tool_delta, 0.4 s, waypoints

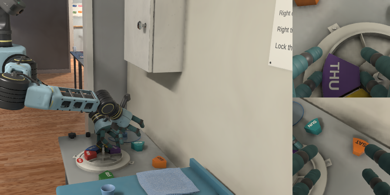R -44 448 1213, 42 64 64, 84 0 -55, 58, tips 19 -37 131, 19 37 131, -19 37 131, -19 -37 131. L -129 585 1348, 53 68 -51, -70 0 -71, 47, tips 19 32 131, 19 -31 131, -19 -32 131, -19 32 131. Base. Camera 1490, 1 26 97, 100 -3 0

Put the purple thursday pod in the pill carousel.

R500500500500499500501t500500500i500500500m500499500r500500500 L500500500499500501511t500505500i500494500m500497500r500503500 B500500500
